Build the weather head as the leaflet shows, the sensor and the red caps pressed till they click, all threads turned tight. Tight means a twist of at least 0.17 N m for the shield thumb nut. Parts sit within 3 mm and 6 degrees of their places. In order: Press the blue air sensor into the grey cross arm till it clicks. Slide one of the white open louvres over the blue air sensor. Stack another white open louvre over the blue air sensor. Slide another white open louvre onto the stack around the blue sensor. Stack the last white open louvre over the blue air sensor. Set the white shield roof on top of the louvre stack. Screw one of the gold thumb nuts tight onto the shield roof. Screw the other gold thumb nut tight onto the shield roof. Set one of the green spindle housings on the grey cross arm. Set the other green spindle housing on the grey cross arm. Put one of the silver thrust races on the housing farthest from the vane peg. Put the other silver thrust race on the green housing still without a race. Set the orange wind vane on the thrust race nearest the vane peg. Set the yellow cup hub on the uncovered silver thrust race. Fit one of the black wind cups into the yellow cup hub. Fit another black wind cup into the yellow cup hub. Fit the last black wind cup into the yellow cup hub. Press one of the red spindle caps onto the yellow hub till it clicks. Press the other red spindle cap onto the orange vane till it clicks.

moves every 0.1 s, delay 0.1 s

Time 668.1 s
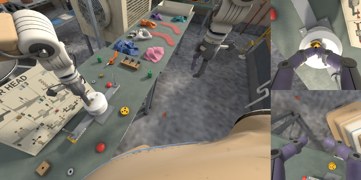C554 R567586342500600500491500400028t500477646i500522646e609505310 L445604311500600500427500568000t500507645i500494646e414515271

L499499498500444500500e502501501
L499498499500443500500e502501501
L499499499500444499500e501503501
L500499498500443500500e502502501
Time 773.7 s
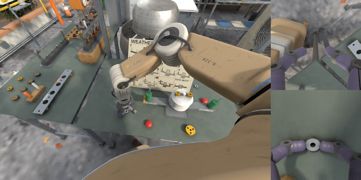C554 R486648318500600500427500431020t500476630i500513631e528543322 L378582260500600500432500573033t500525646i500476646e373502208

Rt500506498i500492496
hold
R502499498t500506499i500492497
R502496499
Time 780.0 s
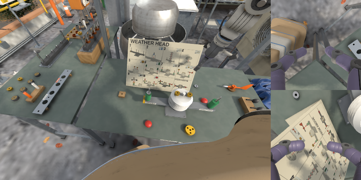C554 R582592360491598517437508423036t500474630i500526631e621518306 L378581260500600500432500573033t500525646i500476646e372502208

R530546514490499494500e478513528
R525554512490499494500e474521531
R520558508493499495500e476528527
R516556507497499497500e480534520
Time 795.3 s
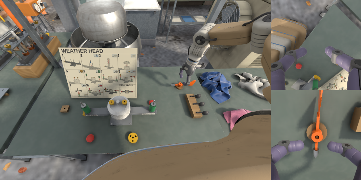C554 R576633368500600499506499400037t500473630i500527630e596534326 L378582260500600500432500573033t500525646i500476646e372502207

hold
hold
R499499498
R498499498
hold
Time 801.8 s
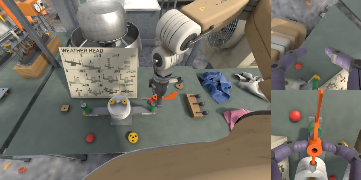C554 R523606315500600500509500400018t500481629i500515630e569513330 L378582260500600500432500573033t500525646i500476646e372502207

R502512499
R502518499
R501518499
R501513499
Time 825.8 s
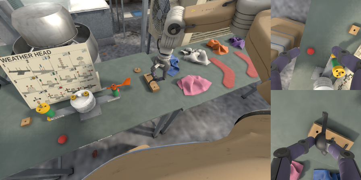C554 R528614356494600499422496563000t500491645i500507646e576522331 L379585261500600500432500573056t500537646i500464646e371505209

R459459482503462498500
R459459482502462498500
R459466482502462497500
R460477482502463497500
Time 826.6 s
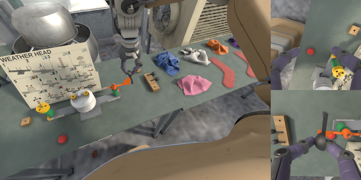C554 R494589341501600503408502460000t500491645i500507646e544503321 L379585261500600500432500573056t500537646i500464646e372505209

R491497495500490500500
R497498497
hold
R502499499500500500500
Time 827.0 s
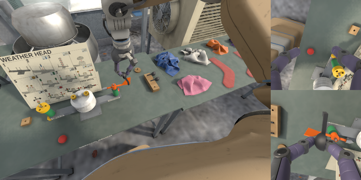C554 R489588339501600504417503445000t500491645i500507646e538501318 L379585261500600500432500573056t500537646i500464646e372505210

hold
hold
hold
hold
R503500499
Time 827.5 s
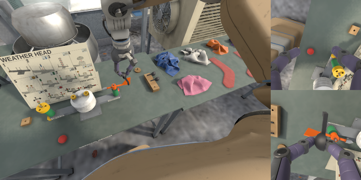C554 R489588339501600504417503445000t500491645i500507646e538501318 L379585261500600500432500573056t500537646i500464646e371505209

hold
R502499499
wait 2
B501503502
B505510508
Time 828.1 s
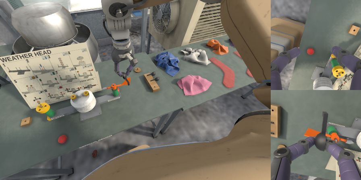C554 R489588338501600504417503445000t500491645i500507646e538502318 L379585261500600500432500573056t500537646i500464646e371505209

B509521516
B514532525
B518542532
B521549537
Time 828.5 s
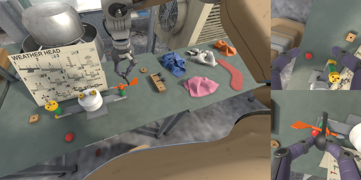C554 R488589339501600504417503445000t500491645i500507646e536502318 L378584261500600500432500573056t500537646i500464646e369505209

B524556542
B524558544
B525560546
B525560545
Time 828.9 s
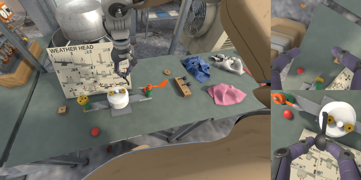C554 R489589338501600504417503445000t500491645i500507646e538502318 L379585261500600500432500573056t500537646i500464646e371505209

B523556542
B520550538
B517541531
B514531524
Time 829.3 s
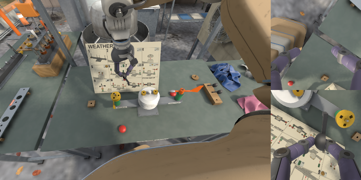C554 R489589338502600504417504445000t500491645i500507646e540501318 L379585261501600500431500573056t500537646i500464646e373505209

B509520516
B504509507
hold
hold
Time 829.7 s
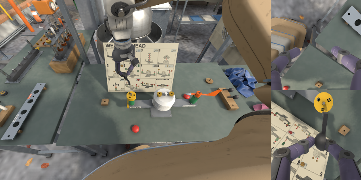C554 R490588339502600504417504445000t500491645i500507646e541501318 L380585261500600500432500573056t500537646i500464646e373505210

hold
hold
R498511499500499500500
R498523498
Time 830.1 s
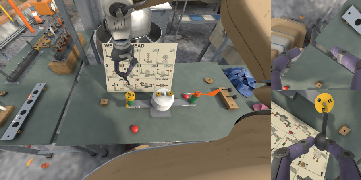C554 R489588339501600504417503445000t500491645i500507646e538502318 L379585261500600500432500573056t500537646i500464646e371505209

R499526498500499500500
R500524498500499500500
R501518498
R501514499 L502498499
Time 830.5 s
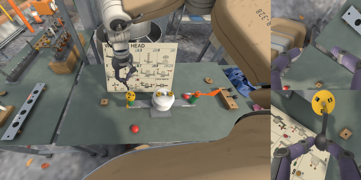C554 R488599338502600504418503443000t500491645i500507646e536508320 L379585261500600500432500573056t500537646i500464646e371505209

R501507499
hold
hold
hold
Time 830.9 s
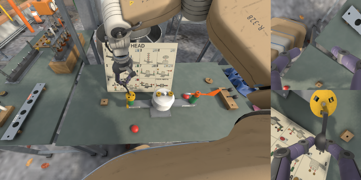C554 R487603338502600504418503443000t500491645i500507646e535511321 L379585261500600500432500573056t500537646i500464646e372505209

hold
hold
R501498500
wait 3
R505502499500501502500
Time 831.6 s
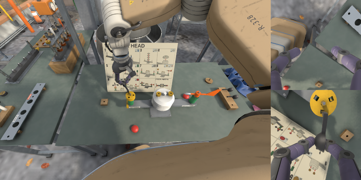C554 R487603338502600504418503443000t500491645i500507646e535511321 L379585261500600500432500573056t500537646i500464646e372505209

R507505500500502504500
R506504500500502504500
hold
hold
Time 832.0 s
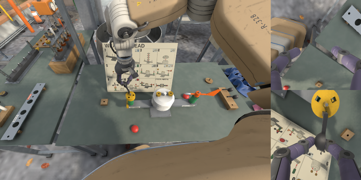C554 R489605339497600504416500445000t500491645i500507646e539512323 L379585261500600500432500573056t500537646i500464646e371505209

hold
hold
hold
R502500499
R502503499
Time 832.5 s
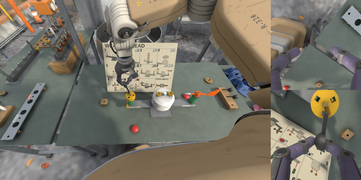C554 R489605339497600504416500445000t500491645i500507646e540512323 L379585261500600500432500573056t500537646i500464646e372505209

R501505499
R501508499500499500500
R500510499500498500500
R501507499
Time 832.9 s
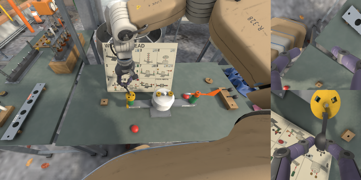C554 R488607338497600504417500445000t500491645i500507646e539513324 L379585261500600500432500573056t500537646i500464646e371505209

hold
hold
hold
Rt500508497i500488495
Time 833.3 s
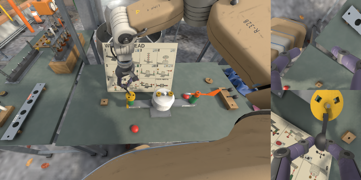C554 R488609338497600503417500444000t500491645i500507646e538515324 L379585261500600500432500573056t500537646i500464646e371505209

Rt500501500i500499500
Rt500498500i500502500
Rt500496500i500504500
Rt500489499i500511499
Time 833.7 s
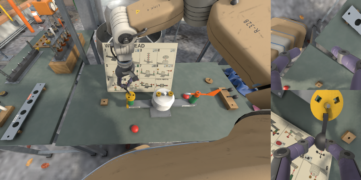C554 R488609338497600503417500444002t500490646i500509647e538515324 L379585261500600500432500573056t500537646i500464646e371505209

Rt500480499i500521499
Rt500485500i500517500
Ri500511500
hold
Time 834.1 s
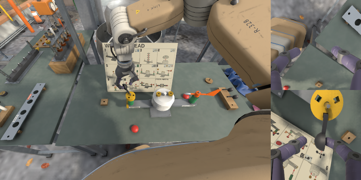C554 R488609338497600503417500444035t500473645i500525646e538515324 L379585261500600500432500573056t500537646i500464646e371505209

Ri500501500
R502491499
R503477499
R514468502500507500500
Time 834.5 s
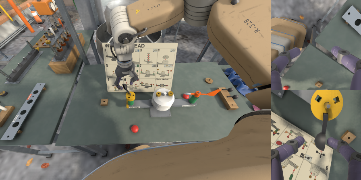C554 R488608338497600504417500444040t500471646i500528646e539514324 L379585261500600500432500573056t500537646i500464646e371505209

R535468506499517500500e531479502
R553475509498526500500e546483506
R563485511498531500500e552493507
R566490512498534500500e555499505
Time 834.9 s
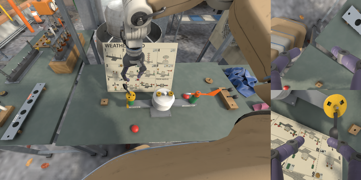C554 R501596341498600503407499463040t500471646i500528646e552506325 L379585261500600500432500573056t500537646i500464646e372505210

R566493512497534499500e553502501
R560493510498531499500e545502497
R553494509498527498500e538502495
R543495507499522498500
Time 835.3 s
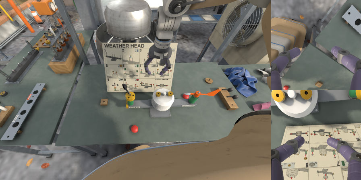C554 R527593347499600501401498511041t500471646i500528646e576506326 L379585261500600500432500573056t500537646i500464646e371505209

R530496505499516499500
R519497503500510499500
hold
hold
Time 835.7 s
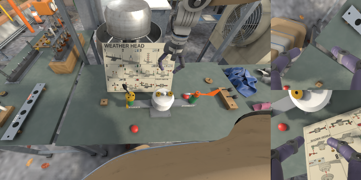C554 R541591350500600500407500536041t500471646i500528646e586507324 L379585261500600500432500573056t500537646i500464646e371505209

R500499498500500500500
hold
hold
hold
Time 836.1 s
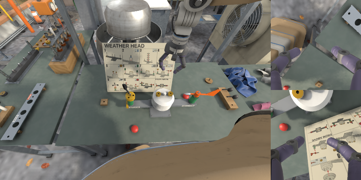C554 R542591350500600500407500537041t500471646i500528646e586507324 L379585261500600500432500573056t500537646i500464646e371505209

hold
R500499499
hold
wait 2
B498497497
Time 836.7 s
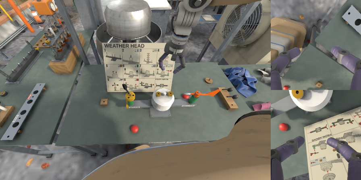C554 R541591350500600500407500537041t500471646i500528646e586507324 L379585261500600500432500573056t500537646i500464646e371505209

B492488487
B485477475
B479467465
B475462459
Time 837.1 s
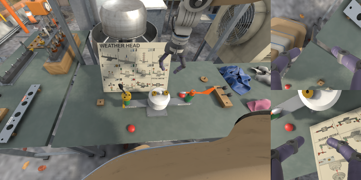C554 R542591350501600500407501537040t500471646i500528646e589507324 L380585261501600500432500573056t500537646i500464646e373505209

B475463460
B479469466
B487479477
hold
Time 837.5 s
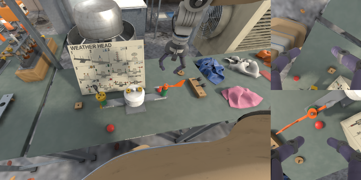C554 R541592350499600500407499537041t500471646i500528646e584507324 L378584261500600500431500573056t500537646i500464646e369505209

hold
hold
hold
hold
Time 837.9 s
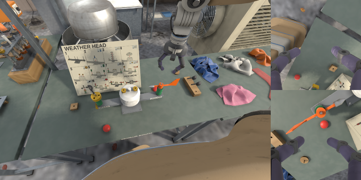C554 R541591350500600500407500536041t500471646i500528646e586507324 L378585261500600500431500573056t500537646i500464646e372505209

hold
hold
hold
hold
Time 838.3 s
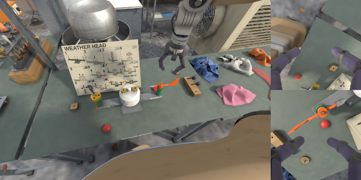C554 R541591350500600500407500537041t500471646i500528646e586507324 L379585261500600500432500573056t500537646i500464646e371505209

hold
R519500502501508500500
R538503507501516501500
R551509510501521501500
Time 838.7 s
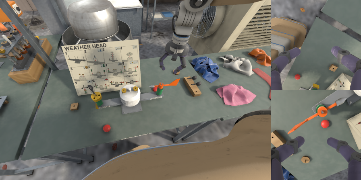C554 R544592351500600500409500541041t500471646i500528646e589507324 L379585261500600500432500573056t500537646i500464646e371505209

R556515511501523500500
R555522511500523500500
R553528511500522500500e522518492
R552531510500522499500
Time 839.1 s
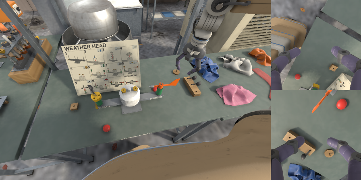C554 R566598356499600501427499568041t500471646i500528646e603515319 L379585261500600500432500573056t500537646i500464646e371505209

R552531510500522499500
R551531510501522500500
R551531511501522499500
R544526509501518499500
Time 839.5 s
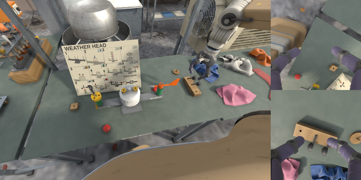C554 R588612362499600500453500588041t500471646i500528646e611523316 L379585261500600500432500573056t500537646i500464646e371505209

R535520507501515499500e500518502
R525514505501511499500e500516502
R517510503500508500500
R508504501
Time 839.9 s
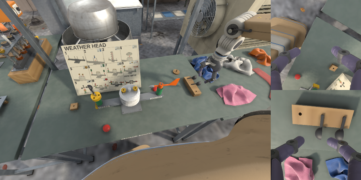C554 R604622365500600500475500597041t500471646i500528646e612530316 L379584261500600500432500573056t500537646i500464646e371505209

hold
R499498499501500499500
hold
hold
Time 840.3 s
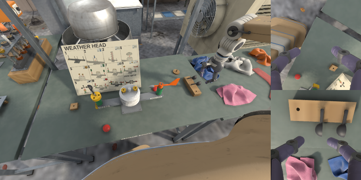C554 R606624366500600500478500598041t500471646i500528646e612531317 L379584261500600500432500573056t500537646i500464646e371505209

hold
R500498498
R500505498
R499518498500499500500
R499526498500498500500
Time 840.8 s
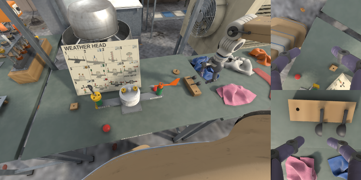C554 R606624366500600500478500598041t500471646i500528646e612532317 L379584261500600500432500573056t500537646i500464646e371505209

R499525498
R500519498
R500513498
R500507499
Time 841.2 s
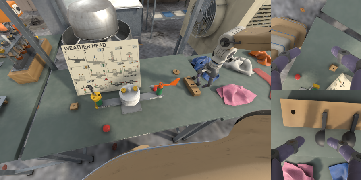C554 R606635366500600500476500597041t500471646i500528646e609537319 L379584261500600500432500573056t500537646i500464646e371505209

hold
hold
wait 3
R499498498
hold
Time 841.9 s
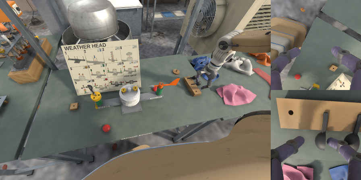C554 R606638366500600500476500597041t500471646i500528646e609538319 L379584261500600500432500573056t500537646i500464646e371505209

hold
hold
Rt500505500i500495500
hold
hold
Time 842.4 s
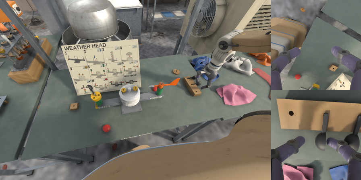C554 R606637366500600500476500597036t500473646i500526646e609538319 L379584261500600500432500573056t500537646i500464646e371505209

Rt500505500i500495500
Ri500495500
Rt500504500
Rt500504500i500495500
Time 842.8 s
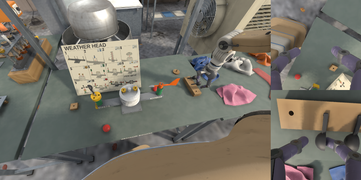C554 R606637366500600500476500597025t500479646i500521646e609538319 L379584261500600500432500573056t500537646i500464646e371505209

Rt500504500i500495500
Rt500504500i500495500
Rt500504500i500495500
Rt500504500i500495500
